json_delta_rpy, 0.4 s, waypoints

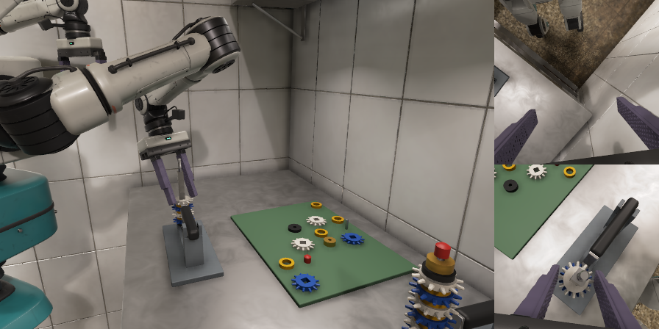R 373 -245 963, -13 -40 -91, -95 32 0, 56. L 427 107 1200, 0 0 -100, 0 100 0, 128. Base. Camera -247 -697 1272, 88 38 -29, 39 -92 -1

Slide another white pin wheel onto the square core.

{"right": {"rotation": {"roll": 0.1, "pitch": 0.0, "yaw": 0.0}, "grip": 0.54}}
